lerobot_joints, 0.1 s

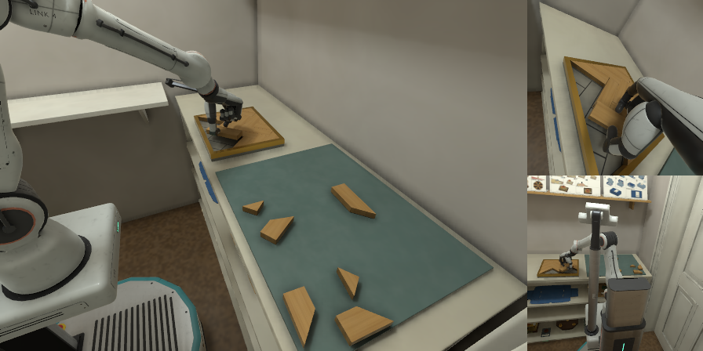R joints -28 13 107 16 28 -41, 580 345 894, 1 1 -100, 72 69 1, 22, tips 24 37 155, 24 95 157, 9 64 89, -14 60 80, -31 59 73. Torso joints 404. Base. Camera 398 -493 1326, 31 73 -61, 92 -39 0
{"j1.pos": -28.3, "j2.pos": 13.5, "j3.pos": 107.2, "j4.pos": 16.4, "j5.pos": 28.1, "j6.pos": -41.0, "grip.pos": 16, "thumb_x.pos": 23.9, "thumb_y.pos": 36.7, "thumb_z.pos": 155.1, "index_x.pos": 23.8, "index_y.pos": 95.3, "index_z.pos": 157.1, "middle_x.pos": 9.1, "middle_y.pos": 63.9, "middle_z.pos": 88.7, "ring_x.pos": -14.1, "ring_y.pos": 59.9, "ring_z.pos": 79.6, "little_x.pos": -30.9, "little_y.pos": 59.1, "little_z.pos": 72.6, "t1.pos": 404.1, "forward.pos": 0.0, "left.pos": 0.0, "turn_left.pos": 0.0}

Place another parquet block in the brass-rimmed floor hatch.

{"j1.pos": -28.1, "j2.pos": 13.8, "j3.pos": 106.7, "j4.pos": 16.8, "j5.pos": 29.1, "j6.pos": -42.2, "grip.pos": 4, "thumb_x.pos": 24.9, "thumb_y.pos": 51.5, "thumb_z.pos": 149.8, "index_x.pos": 25.9, "index_y.pos": 81.3, "index_z.pos": 151.4, "middle_x.pos": 9.1, "middle_y.pos": 63.9, "middle_z.pos": 88.7, "ring_x.pos": -14.3, "ring_y.pos": 60.3, "ring_z.pos": 79.1, "little_x.pos": -30.3, "little_y.pos": 59.0, "little_z.pos": 72.7, "t1.pos": 404.1, "forward.pos": 0.1, "left.pos": -0.1, "turn_left.pos": 0.0}
